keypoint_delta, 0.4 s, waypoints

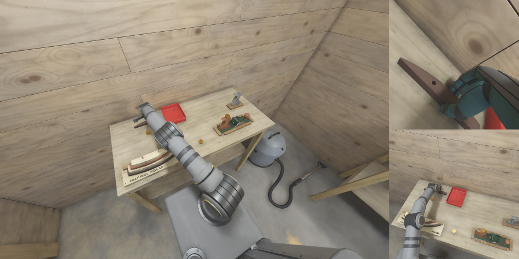R -320 659 616, 0 100 -1, -45 0 89, 21, tips 13 21 104, 18 55 105, 4 55 106. Base. Camera 1554, 0 77 63, 100 0 0

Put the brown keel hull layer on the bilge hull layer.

R500474499494499514507499487t501512497i500493498m500495498
